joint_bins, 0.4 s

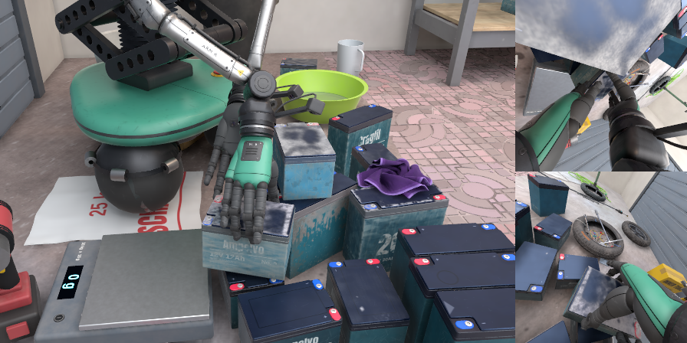R joints 37 11 -32 58 -30 -60 116, 533 -240 195, 12 6 -99, 40 -92 -1, 96, tips 21 -2 126, 24 132 109, 8 108 127, -19 109 121, -35 118 92. L joints 53 -11 -99 28 -131 -26 -12, 445 -235 296, 38 -89 25, -16 20 97, 38, tips 56 -104 75, 25 -150 88, 2 -164 87, -20 -150 91, -40 -123 85. Torso joints 6. Camera 936 -777 671, -54 68 -50, 78 62 1

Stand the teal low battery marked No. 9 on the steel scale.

126 133 128 126 128 142 131 244 128 128 128 128 128 128 128 128 128 128 128 128 128 128 128 125 122 125 114 129 135 132 85 128 128 128 129 127 126 128 128 128 128 128 128 128 128 128 128
